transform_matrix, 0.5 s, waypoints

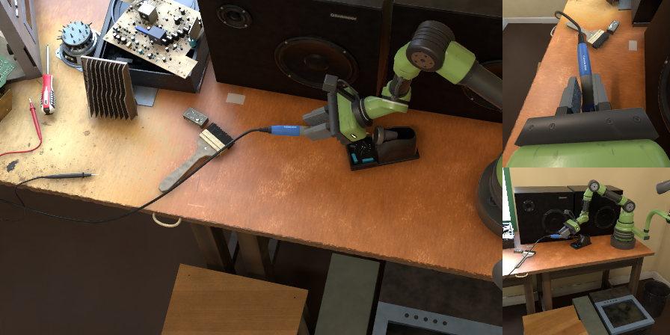R 426 -29 112, 86 22 -47, 27 -96 4, 22. Camera 208 779 1516, 20 -43 -88, -96 -24 -10
matrix: 0.439 0.271 0.856 0.426 0.159 -0.962 0.223 -0.029 0.884 0.039 -0.466 0.112; gripper: 0.022

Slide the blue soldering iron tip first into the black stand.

matrix: 0.431 0.263 0.863 0.396 0.162 -0.964 0.212 -0.037 0.888 0.048 -0.458 0.105; gripper: 0.000
